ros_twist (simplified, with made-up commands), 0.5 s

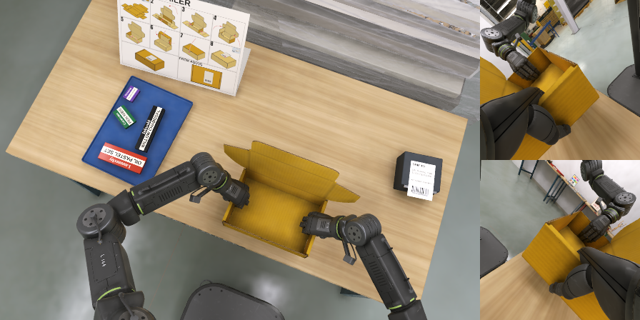R 458 -97 907, 0 0 -100, -10 100 0, 7, tips 13 30 105, 17 48 103, 3 51 104, -11 52 101, -24 52 92. L 460 144 901, 0 1 -100, 10 100 1, 5, tips 13 -28 104, 17 -45 104, 3 -45 104, -11 -44 102, -23 -45 92. Base. Camera 241 56 2165, 26 9 -96, 36 -93 1

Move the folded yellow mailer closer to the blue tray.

right_twist: {linear: {x: 0.000, y: 0.002, z: 0.000}, angular: {x: 0.00, y: 0.00, z: 0.00}}
right_gripper: {position: 0.000}
right_thumb: {thumb_x: 0.000, thumb_y: 0.000, thumb_z: 0.000}
right_index: {index_x: 0.000, index_y: 0.000, index_z: 0.000}
right_middle: {middle_x: 0.000, middle_y: 0.000, middle_z: 0.000}
right_ring: {ring_x: 0.000, ring_y: 0.000, ring_z: 0.000}
right_little: {little_x: 0.000, little_y: 0.000, little_z: 0.000}
left_twist: {linear: {x: 0.000, y: 0.003, z: 0.000}, angular: {x: 0.00, y: 0.00, z: 0.00}}
left_gripper: {position: 0.000}
left_thumb: {thumb_x: 0.000, thumb_y: 0.000, thumb_z: 0.000}
left_index: {index_x: 0.000, index_y: 0.000, index_z: 0.000}
left_middle: {middle_x: 0.000, middle_y: 0.000, middle_z: 0.000}
left_ring: {ring_x: 0.000, ring_y: 0.000, ring_z: 0.000}
left_little: {little_x: 0.000, little_y: 0.000, little_z: 0.000}
cmd_vel: {linear: {x: 0.208, y: 0.168}, angular: {z: -0.007}}
